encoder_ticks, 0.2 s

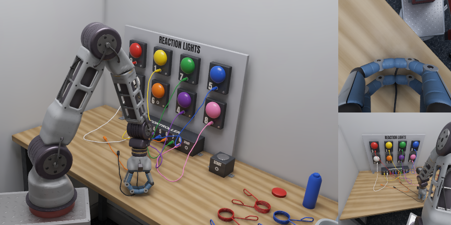R joints 73 20 142 -32 28 -128, 347 -318 2, -27 2 -96, 9 100 0, 0, tips 19 -4 130, 18 5 130, -18 8 129, -18 -6 129. Torso joints 301. Base. Camera -925 -73 893, 89 -24 -39, -23 -97 8
2875,2271,3660,1688,2368,588,0,19,-4,130,18,5,130,-18,8,129,-18,-6,129,301,0,0,2048

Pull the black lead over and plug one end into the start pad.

2875,2275,3661,1675,2367,602,0,18,16,112,18,-26,102,-18,-21,104,-18,22,104,301,0,0,2048
